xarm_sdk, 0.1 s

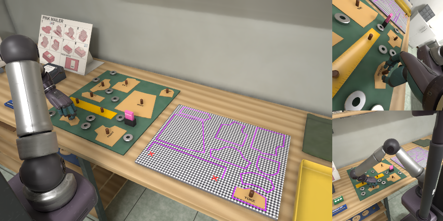R 401 282 34, -1 0 -100, -4 -100 0, 21, tips 15 28 124, 24 64 125, 6 65 125, -10 40 66, -22 39 59. Base. Camera -182 -523 746, 70 36 -61, 45 -89 -1
arm.set_servo_cartesian([401.2, 281.8, 34.5, -180.0, 0.4, -2.5])
arm.set_gripper_position(190)
arm.move_thumb(15.3, 27.9, 124.2)
arm.move_index(23.8, 64.2, 125.5)
arm.move_middle(5.9, 64.7, 125.1)
arm.move_ring(-9.8, 40.1, 65.7)
arm.move_little(-21.5, 39.4, 59.3)
base.move(0.0, 0.0, 0.0)

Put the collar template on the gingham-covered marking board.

arm.set_servo_cartesian([401.1, 281.9, 28.4, -179.9, 0.4, -2.5])
arm.set_gripper_position(117)
arm.move_thumb(15.3, 32.0, 124.2)
arm.move_index(23.8, 59.1, 125.5)
arm.move_middle(5.9, 59.6, 125.2)
arm.move_little(-21.3, 39.5, 59.0)
